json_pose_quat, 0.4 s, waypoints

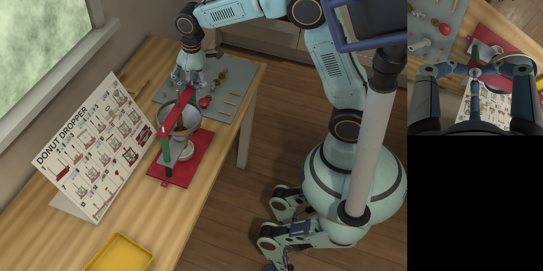R 479 -13 243, 0 1 -100, 2 100 1, 30, tips 0 -23 133, 20 12 132, -20 11 133. Base. Camera 86 862 1120, 24 -60 -77, -93 -37 0
{"arm": {"position": [0.479, -0.013, 0.243], "rotation": [0.001, 0.008, 1.000, 0.003], "gripper": 0.030, "thumb": [0.000, -0.023, 0.133], "index": [0.020, 0.012, 0.132], "middle": [-0.020, 0.011, 0.133]}, "base": [0.000, 0.000, 0.000]}

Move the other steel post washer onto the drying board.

{"arm": {"position": [0.479, -0.013, 0.237], "gripper": 0.024, "thumb": [0.000, -0.018, 0.132], "index": [0.016, 0.010, 0.132], "middle": [-0.015, 0.009, 0.132]}}
